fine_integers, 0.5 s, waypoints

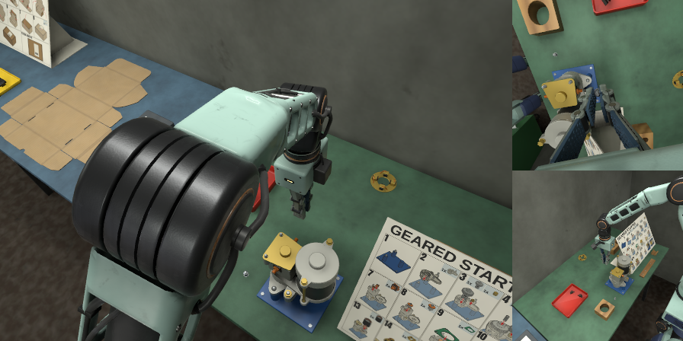R 511 55 1056, 0 -1 -100, 100 10 0, 10. Base. Camera 163 -159 1719, 45 42 -79, 58 -81 -10
51132,5536,105554,21089,23258,-102,959,0,0,0

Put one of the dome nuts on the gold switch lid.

46268,7042,105979,8802,30259,-94,650,-8,9,0
